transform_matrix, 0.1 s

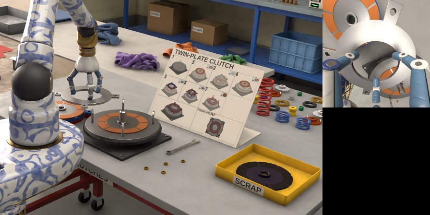R 472 244 134, 0 0 -100, 51 -86 0, 87, tips 0 -53 147, 43 25 147, -45 26 147. Base. Camera -734 -1134 822, 71 60 -37, 66 -75 6
matrix: 0.861 0.509 -0.003 0.472 0.509 -0.861 0.001 0.244 -0.003 -0.002 -1.000 0.134; gripper: 0.087; thumb: 0.000 -0.053 0.147; index: 0.043 0.025 0.147; middle: -0.045 0.026 0.147
base: 0.000 0.000 0.000

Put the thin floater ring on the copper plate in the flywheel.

matrix: 0.862 0.507 -0.006 0.477 0.507 -0.862 -0.005 0.191 -0.007 0.001 -1.000 0.140; gripper: 0.142; thumb: 0.000 -0.099 0.135; index: 0.085 0.060 0.130; middle: -0.088 0.056 0.130
